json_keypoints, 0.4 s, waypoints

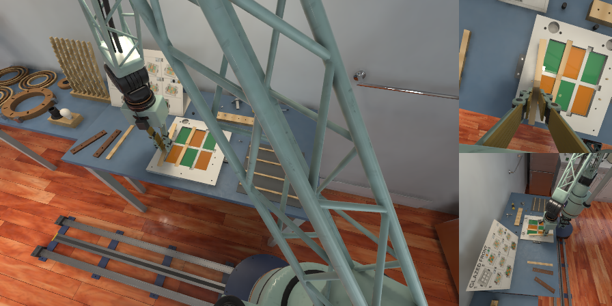R 450 613 936, 1 -2 -100, 12 -99 2, 17. Base. Camera 50 227 1582, 55 14 -82, 24 -97 0
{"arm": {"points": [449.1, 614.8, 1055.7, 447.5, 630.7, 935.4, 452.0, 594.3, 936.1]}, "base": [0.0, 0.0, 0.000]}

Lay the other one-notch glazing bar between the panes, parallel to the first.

{"arm": {"points": [474.9, 521.0, 1054.1, 475.0, 525.0, 933.3, 475.8, 495.7, 935.9]}, "base": [0.0, 0.1, 0.000]}
